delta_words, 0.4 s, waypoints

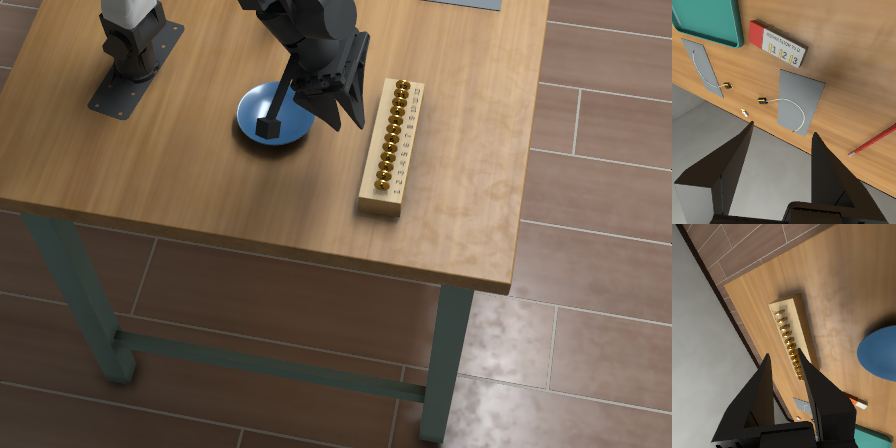R -5 1149 836, 51 86 -8, -81 51 28, 36. L 172 1179 1537, 26 84 -48, 30 40 87, 75. Camera 1292, -1 86 51, 100 2 0

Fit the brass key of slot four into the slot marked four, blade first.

done
